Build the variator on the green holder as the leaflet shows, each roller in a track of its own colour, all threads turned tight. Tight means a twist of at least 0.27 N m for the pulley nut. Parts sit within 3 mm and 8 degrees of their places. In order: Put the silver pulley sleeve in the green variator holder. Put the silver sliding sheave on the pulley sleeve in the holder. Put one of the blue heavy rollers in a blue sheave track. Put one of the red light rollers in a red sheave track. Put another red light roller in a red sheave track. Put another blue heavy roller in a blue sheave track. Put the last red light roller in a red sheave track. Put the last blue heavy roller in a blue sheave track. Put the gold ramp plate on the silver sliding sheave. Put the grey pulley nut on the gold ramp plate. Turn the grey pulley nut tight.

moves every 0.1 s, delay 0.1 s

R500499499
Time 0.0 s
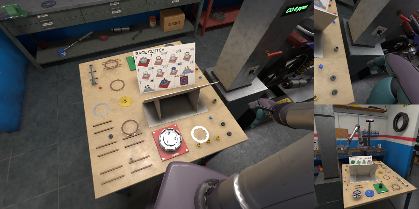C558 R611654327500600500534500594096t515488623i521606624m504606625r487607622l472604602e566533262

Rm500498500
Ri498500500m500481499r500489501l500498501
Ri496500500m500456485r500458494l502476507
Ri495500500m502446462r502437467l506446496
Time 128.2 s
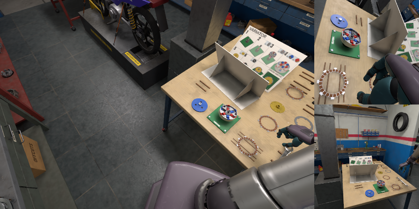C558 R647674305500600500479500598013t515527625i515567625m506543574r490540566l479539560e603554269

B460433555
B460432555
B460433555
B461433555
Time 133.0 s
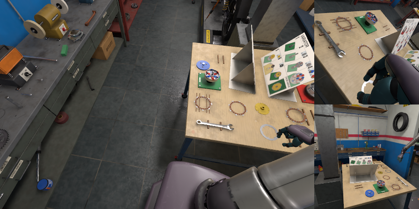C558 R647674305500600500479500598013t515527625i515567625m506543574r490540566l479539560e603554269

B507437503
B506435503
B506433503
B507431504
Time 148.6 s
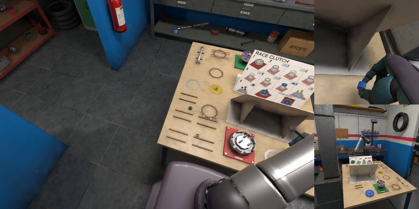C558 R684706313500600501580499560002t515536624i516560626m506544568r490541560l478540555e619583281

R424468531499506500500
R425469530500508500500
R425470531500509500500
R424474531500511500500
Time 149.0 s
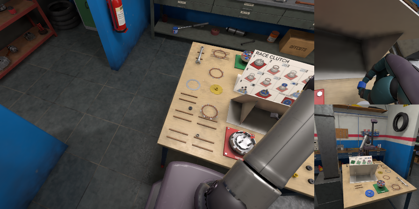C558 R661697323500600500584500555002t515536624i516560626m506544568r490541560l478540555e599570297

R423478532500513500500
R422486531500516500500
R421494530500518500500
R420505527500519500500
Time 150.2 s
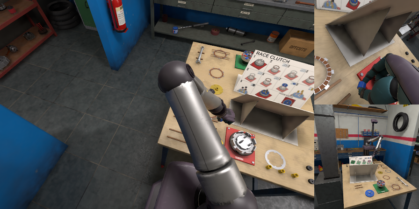C558 R594702346500600500600500509002t515536624i516561626m506544568r490541560l478540555e516583317

hold
hold
hold
hold
hold
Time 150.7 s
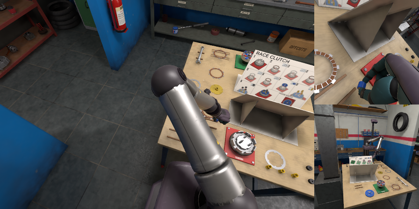C558 R590704346500600500600500507002t515536624i516561626m506544568r490541560l478540555e510586316

hold
R502500499
hold
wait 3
B499502498
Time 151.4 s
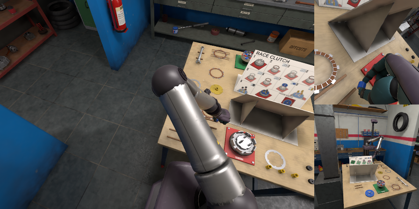C558 R591704347500600500600500507002t515536624i516561626m506544568r490541560l478540555e511586316

B497506494
B493513487
B489520479
B486527471
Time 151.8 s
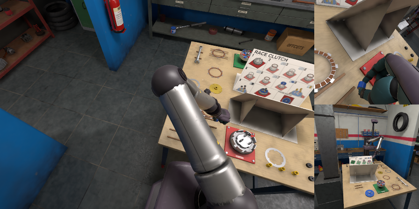C558 R590704346500600500600500507002t515536624i516561626m506544568r490541560l478540555e510586316

B483533465
B480539459
B477545453
B475551447
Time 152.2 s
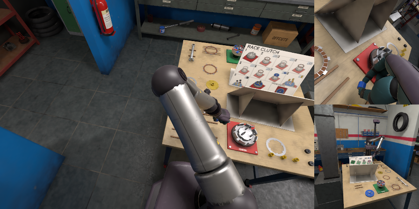C558 R590704347500600500600500507002t515536624i516561626m506544568r490541560l478540555e511586316

R500499499 B473555443
B471559439
B470562435
B469564432
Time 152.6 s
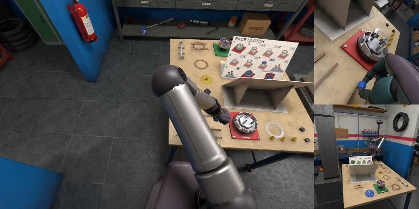C558 R590704347500600500600500507002t515536624i516561626m506544568r490541560l478540555e512586316

B469566431
B468567431
B468567430
B468567430
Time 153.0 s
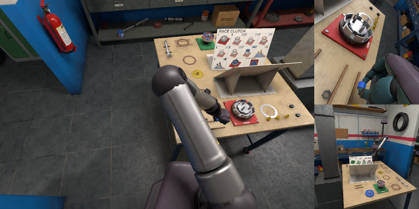C558 R591704347500600500600500507002t515536624i516561626m506544568r490541560l478540555e513586316

B469566432
B470563435
B471560438
B472556441
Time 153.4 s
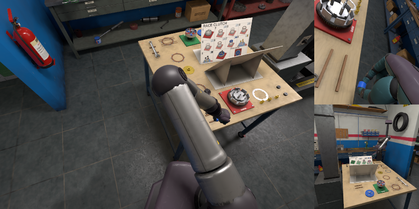C558 R591704347500600500600500507002t515536624i516561626m506544568r490541560l478540555e513586317

B474552445
B477547450
B479541456
B482535463
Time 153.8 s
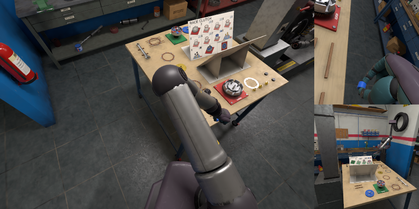C558 R591704347500600500600500507002t515536624i516561626m506544568r490541560l478540555e513586317

B485529469
B488523476
B491516483
B495509491
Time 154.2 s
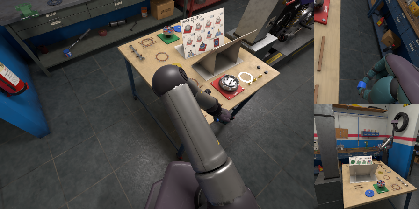C558 R591704347500600500600500507002t515536624i516561626m506544568r490541560l478540555e512586317

hold
hold
hold
hold
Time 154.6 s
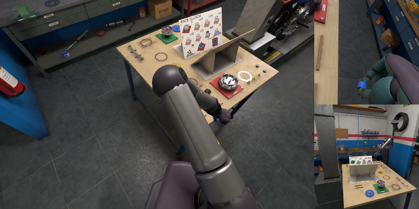C558 R591704347500600500600500507002t515536624i516561626m506544568r490541560l478540555e511586316

hold
hold
B501503499
B502508497
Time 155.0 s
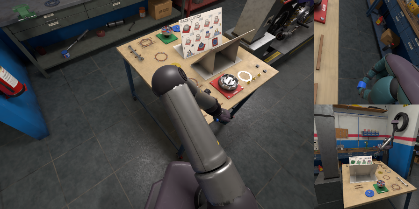C558 R591704347500600500600500507002t515536624i516561626m506544568r490541560l478540555e511586316

B503513495
B504517494
B505521493
B506526491
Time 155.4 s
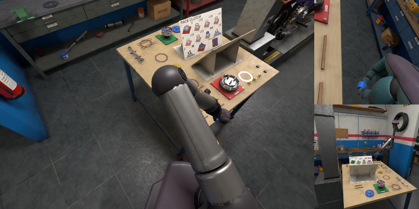C558 R590704347500600500600500507002t515536624i516561626m506544568r490541560l478540555e511586316

B506530489
B507533488
B509537487
B510541485
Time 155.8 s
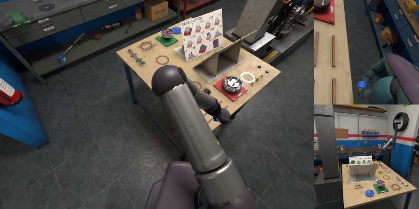C558 R591704347500600500600500507002t515536624i516561626m506544568r490541560l478540555e512586315

B511545484
B511548483
B512551481
B513554480
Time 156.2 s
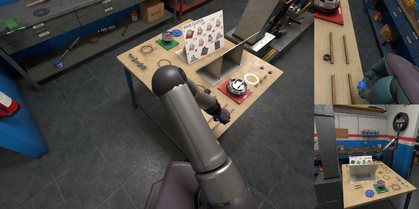C558 R591704347500600500600500507002t515536624i516561626m506544568r490541560l478540555e512586315

B514558479
B515560478
B515563477
B516565477
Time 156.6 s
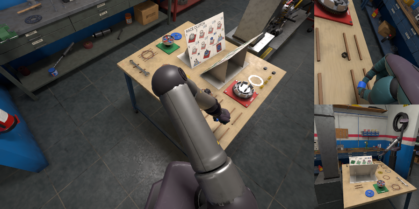C558 R591704347500600500600500507002t515536624i516561626m506544568r490541560l478540555e513586314

B516567476
B517568475
B517570475
B518571475
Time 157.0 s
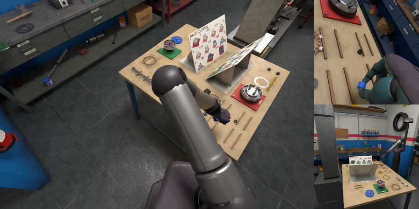C558 R591704347500600500600500507002t515536624i516561626m506544568r490541560l478540555e513586314

B518572474
B518573473
B518574473
B518574473
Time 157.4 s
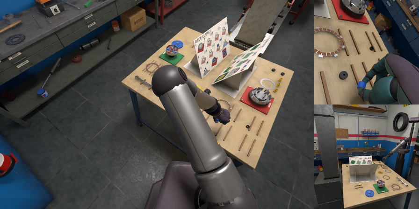C558 R591704347500600500600500507002t515536624i516561626m506544568r490541560l478540555e513586314

B518574474
B518573474
B518573474
B518572474
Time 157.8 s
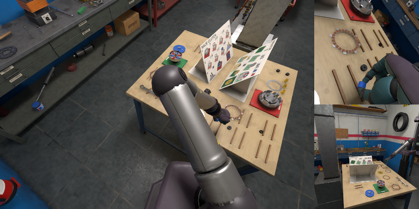C558 R591704347500600500600500507002t515536624i516561626m506544568r490541560l478540555e514586314

B518571474
B517569475
B516567475
B516566476
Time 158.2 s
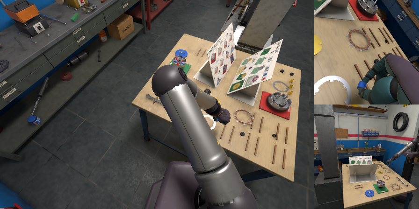C558 R591704346500600500600500507002t515536624i516561626m506544568r490541560l478540555e514586314

B516564477
B515562478
B514559479
B514556479
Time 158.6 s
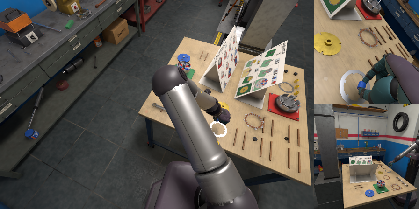C558 R591704346500600500600500507002t515536624i516561626m506544568r490541560l478540555e513586314

B513553481
B512550482
B511547483
B510543484
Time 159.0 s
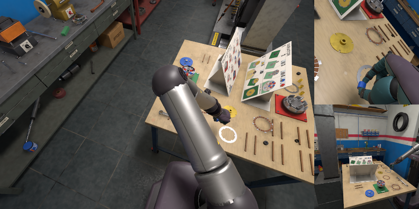C558 R591704346500600500600500507002t515536624i516561626m506544568r490541560l478540555e513586315

B509539486
B508535487
B507532489
B506528490
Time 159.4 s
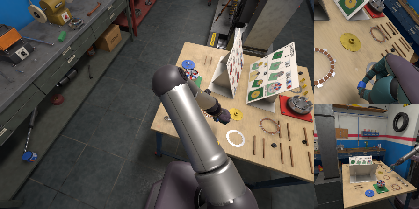C558 R591704346500600500600500507002t515536624i516561626m506544568r490541560l478540555e512586315

B506524492
B505519493
B504515494
B502510496
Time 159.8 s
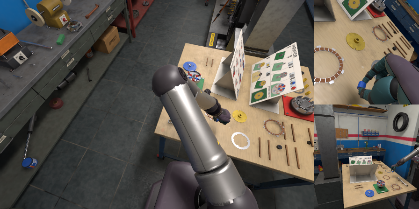C558 R591704346500600500600500507002t515536624i516561626m506544568r490541560l478540555e512586316

B501506498
hold
hold
hold
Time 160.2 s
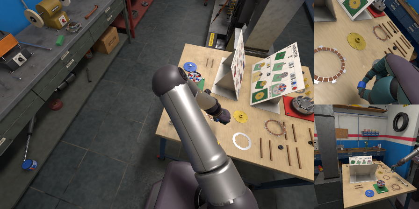C558 R591704346500600500600500507002t515536624i516561626m506544568r490541560l478540555e511586316

B502501499
B507504496
B511507493
B510507493
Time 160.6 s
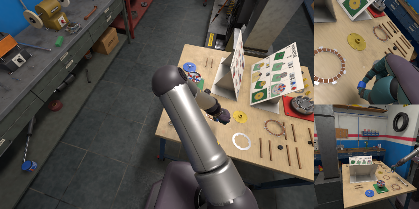C558 R591704347500600500600500507002t515536624i516561626m506544568r490541560l478540555e511586317

hold
hold
hold
hold
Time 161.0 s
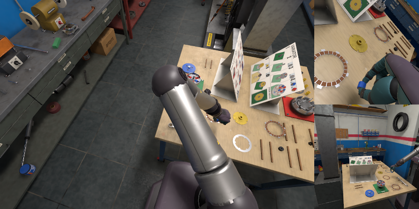C558 R591704346500600500600500507002t515536624i516561626m506544568r490541560l478540555e511586316

hold
hold
hold
hold
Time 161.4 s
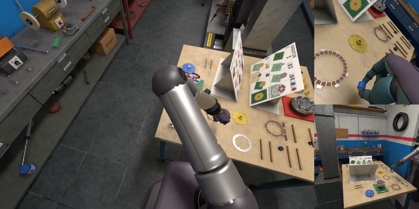C558 R591704347500600500600500507002t515536624i516561626m506544568r490541560l478540555e511586316

R498499505500501500500
R496498514500503500500
R491495531500505500500
R487492545500508500500
R483487562500509500500
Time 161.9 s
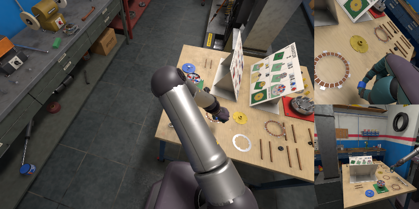C558 R590703350500600500600500505002t515536624i516561626m506544568r490541560l478540555e510587317

R480483573500510500500
R480480580500510500500
R480478582500510500500
R482477583500509500500
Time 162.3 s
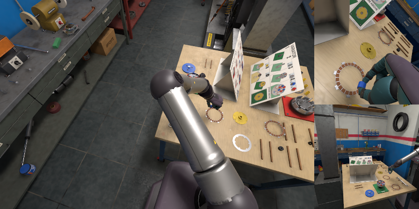C558 R584699371500600500600500494002t515536624i516561626m506544568r490541560l478540555e510592318

R483477581500508501500
R486481570500506501500
R488485557501505501500
R490489546501504500500
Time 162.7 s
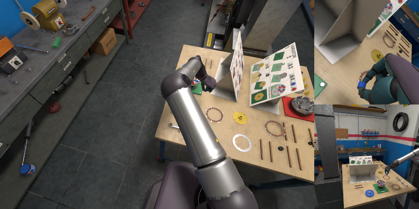C558 R579693397500600499599500485002t515536624i516561626m506544568r490541560l478540555e519602325

R491491542501503500500
R493493537
R494496527
R496498515501501501500
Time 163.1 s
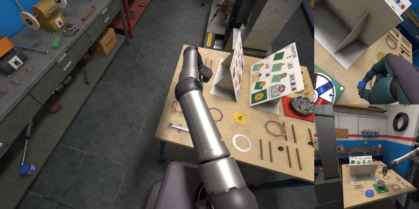C558 R576690411501600499598499481002t515536624i516561626m506544568r490541560l478540555e533615329

hold
hold
hold
hold
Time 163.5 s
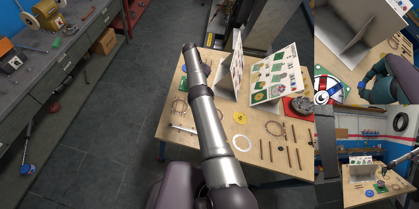C558 R574690416500600500598500480002t515536624i516561626m506544568r490541560l478540555e545625330

hold
hold
hold
R498493498500498500500
R494487498500495500500
